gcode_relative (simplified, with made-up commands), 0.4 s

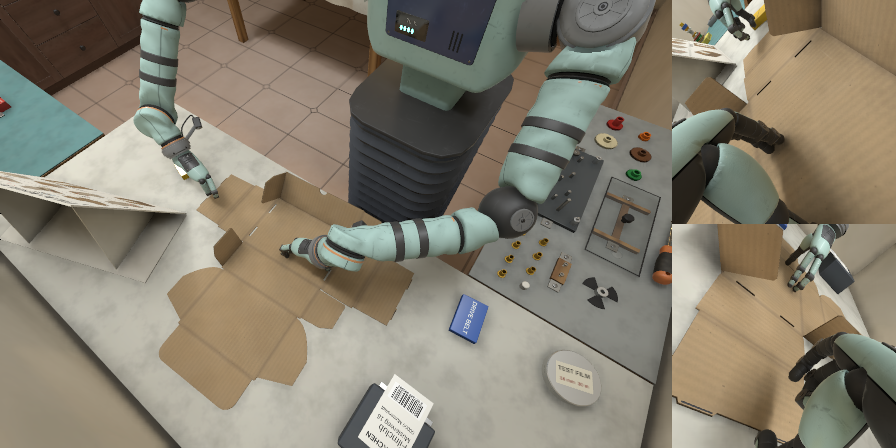R 475 -336 27, 2 10 -99, 26 96 10, 32, tips 13 9 91, 13 69 92, 6 36 63. L 475 -17 13, 0 -1 -100, -22 98 -1, 81, tips 13 10 103, 18 -89 104, 4 -90 104. Base. Camera 660 216 684, -39 -31 -87, -59 80 -2

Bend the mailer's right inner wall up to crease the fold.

T1 G91 G1 X-0.4 Y-0.4 Z-1.7 A0.3 B0.2 C0.1 S31.5
T2 G91 G1 X0.1 Y0.2 Z-0.8 A0.0 B0.0 C0.0 S80.3
T2 M100 (thumb) 0.1 1.1 -0.2
T2 M100 (middle) -0.4 -0.3 1.1
